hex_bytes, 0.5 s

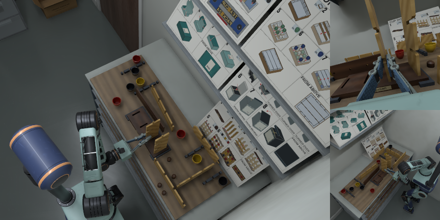R 14 1642 608, 84 0 55, 55 -1 -84, 12. Base. Camera 1744, 6 90 43, 100 -7 0

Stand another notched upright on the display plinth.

8067354CC7FE7F9808A9F800800800
